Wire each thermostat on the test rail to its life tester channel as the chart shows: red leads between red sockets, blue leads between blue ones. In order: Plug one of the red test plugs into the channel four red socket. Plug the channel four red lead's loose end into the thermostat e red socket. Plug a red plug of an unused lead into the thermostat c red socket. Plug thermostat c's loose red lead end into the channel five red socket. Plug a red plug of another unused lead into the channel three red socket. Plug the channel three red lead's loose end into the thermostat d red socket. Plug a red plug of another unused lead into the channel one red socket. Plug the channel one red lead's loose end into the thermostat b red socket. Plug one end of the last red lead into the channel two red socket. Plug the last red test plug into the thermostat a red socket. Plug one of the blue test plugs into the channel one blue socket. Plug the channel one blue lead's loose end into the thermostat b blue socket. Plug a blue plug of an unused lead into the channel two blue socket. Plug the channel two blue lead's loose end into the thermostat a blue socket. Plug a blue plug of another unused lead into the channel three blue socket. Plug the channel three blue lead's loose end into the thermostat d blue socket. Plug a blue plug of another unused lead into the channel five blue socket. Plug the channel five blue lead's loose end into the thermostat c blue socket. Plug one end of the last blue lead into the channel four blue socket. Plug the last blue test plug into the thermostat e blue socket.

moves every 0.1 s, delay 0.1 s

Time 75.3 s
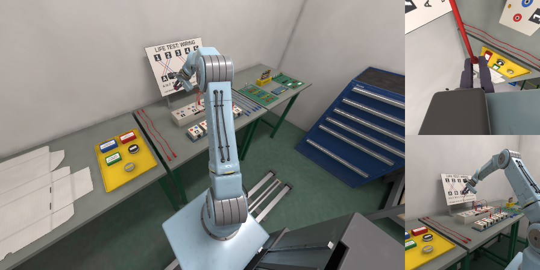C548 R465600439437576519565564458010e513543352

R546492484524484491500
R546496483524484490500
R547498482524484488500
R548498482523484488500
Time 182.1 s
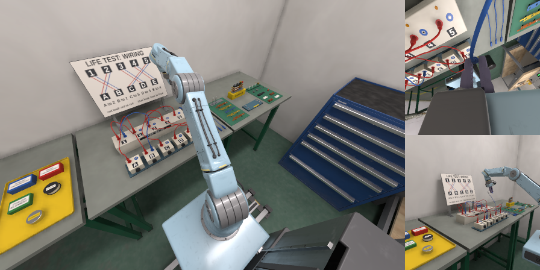C548 R460605432530595503582473550010e489560361

R447496479519491513500
R449495468517491515500
R449495461516491518500
R451496459514492519500
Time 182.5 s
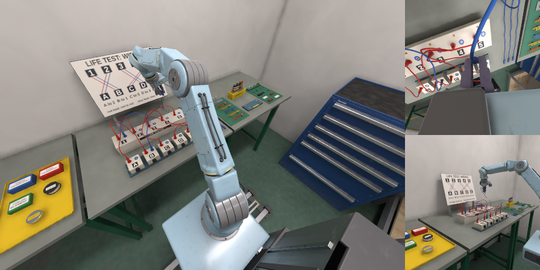C548 R439603420508595531581476554010e493544347

R451496458512493519500e510476472
R450498456510494519500e505481475
R453503457509496519500e499486477
R459516463508497517500
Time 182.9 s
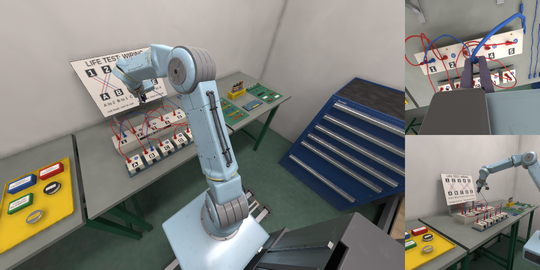C548 R418602402479586546581488558010e495535336

R467531471506498514500
R478540481504498511500
R489543490503499508500
R497542496502500506500
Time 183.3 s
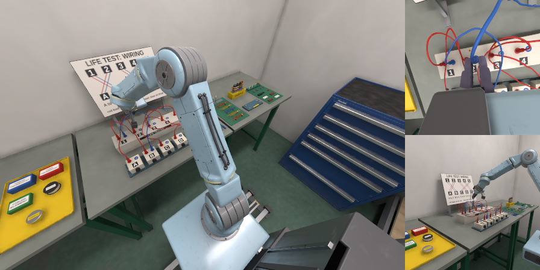C548 R408617394465578552581497559010e487536332

R499539498
R500531499e482509501
R500522500
R500514500
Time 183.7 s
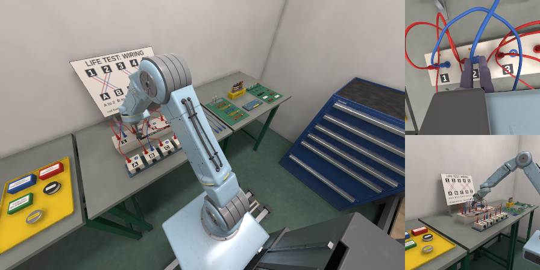C548 R408631393463576553581499559010e479540332

R500506499
hold
hold
hold
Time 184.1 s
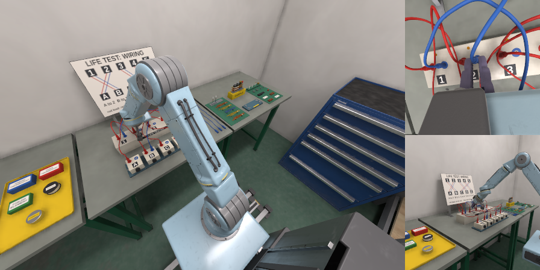C548 R408633393463576553581499559010e478540332

hold
hold
hold
hold
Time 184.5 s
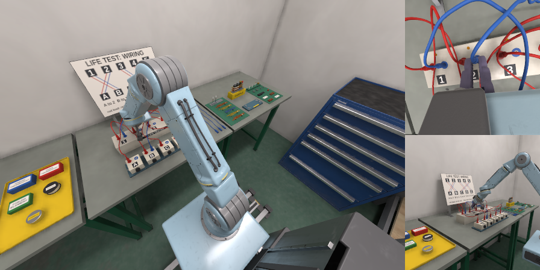C548 R408633393463576553581499559010e478540332

hold
R500505501501500501500
R500510501
R500511500500500501500
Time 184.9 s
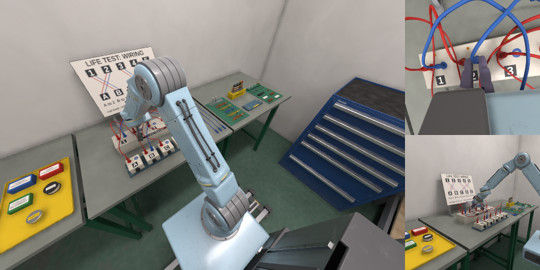C548 R408635393462575553581499559010e476541332

R500509500
R500507500
R500507500
R500507500
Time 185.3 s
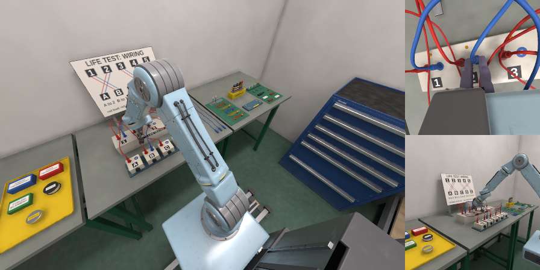C548 R408638393461575553581500559010e475542334

R500507500
hold
hold
hold
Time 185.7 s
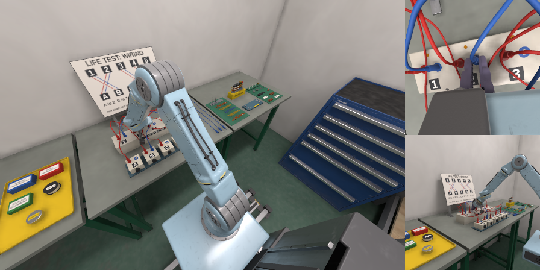C548 R408640394461575554581500559010e475543335

hold
R500504499
R500507499
R500510500
R500512500
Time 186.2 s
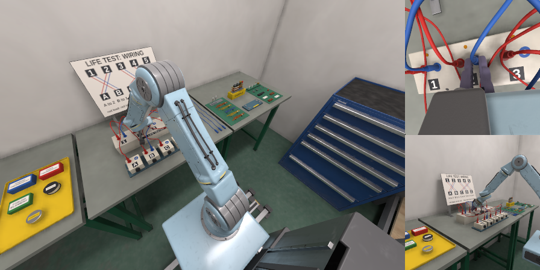C548 R408641394461575554581500559010e475544336

hold
R500506500
R500502500
R500499500
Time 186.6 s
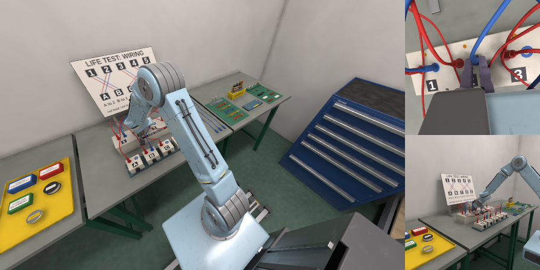C548 R408642394461575554581500559010e475544337

R500498499
hold
hold
R500498499500500500510
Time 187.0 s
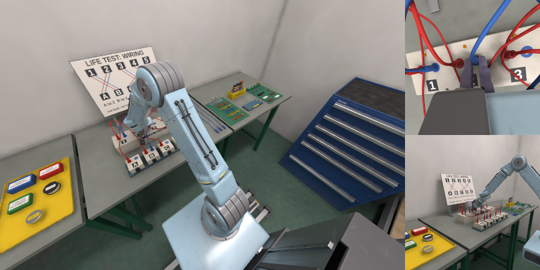C548 R408642393461575553581500559010e475544336

hold
R501499500
hold
R501495498
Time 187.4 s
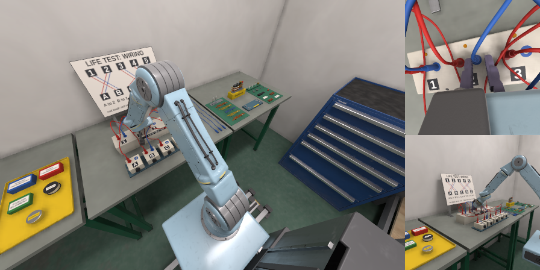C548 R408641393461575553581500559021e475544336

R503487493
R504477490
R505468491
R504462493
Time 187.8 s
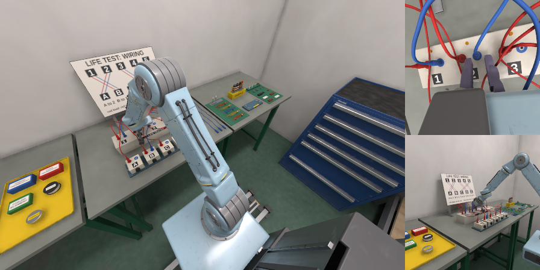C548 R409634390461575553581500559021e478538329

R503459496
R502459499
R503457502500499498500
R504452507502497496500
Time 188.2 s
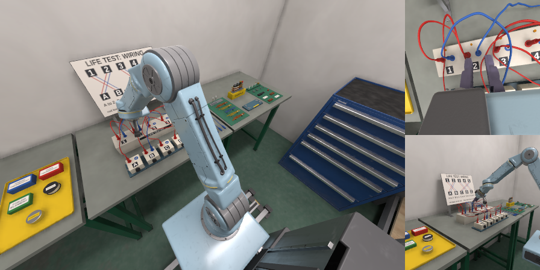C548 R411616389462575553581500559021e489532326

R510452518504495492500
R519464534506491486500
R526478548508488481500
R529492552509486478500
